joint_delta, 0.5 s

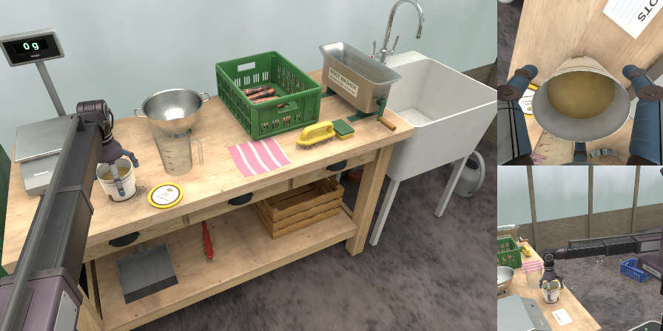R joints -76 182 224 0 -90 -15, 252 822 950, 0 0 -100, -2 100 0, 138, tips 0 -77 146, 67 39 147, -66 39 146. Torso joints 717. Camera 315 -136 1720, 29 70 -65, 91 -41 -3

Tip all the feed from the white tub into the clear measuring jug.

R500500500500500500477t500514500i490494500m512493500
